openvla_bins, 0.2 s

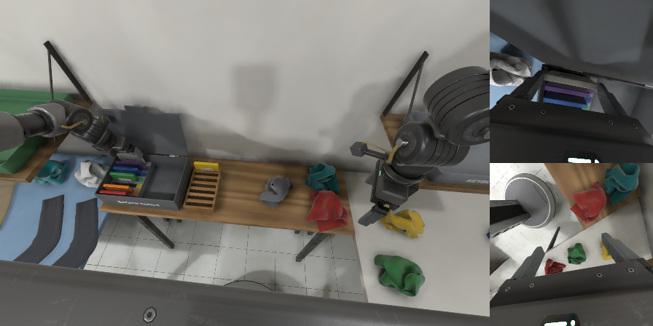R 302 90 520, 0 58 82, 44 -73 52, 110. L -473 -37 853, 3 32 95, 100 8 -6, 99. Base. Head 6 54. Camera 778, 0 -58 -81

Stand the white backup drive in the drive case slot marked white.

128 128 128 128 128 128 255 128 130 129 128 128 128 204 128 128 128 128 128
